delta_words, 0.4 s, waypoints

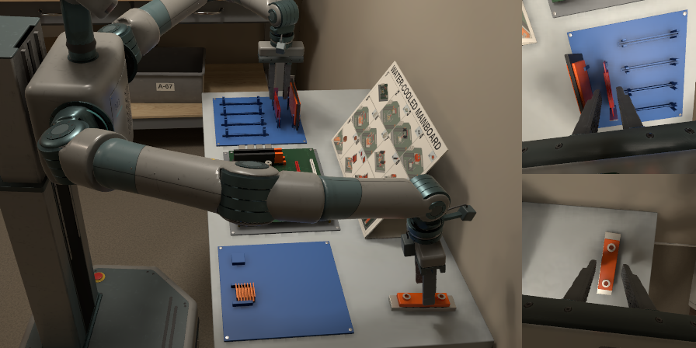R 383 958 848, 20 98 1, 3 1 -100, 50. L 84 919 1576, 0 100 0, -100 0 -8, 30. Base. Camera 1863, 2 61 79, 100 -4 0

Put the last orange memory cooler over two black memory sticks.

R right 1 down 38 away 1 tipaway 0 L right 0 tipaway 0
